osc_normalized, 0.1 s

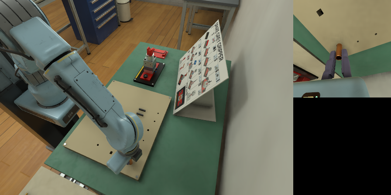R 577 -147 40, 0 0 -100, 25 97 0, 15. Base. Camera 712 -303 602, -26 58 -77, 92 38 -2

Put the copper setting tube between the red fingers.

[-0.001, -0.002, 0.099, 0.000, 0.000, 0.000, 1.00, 0.000, 0.000, 0.000]
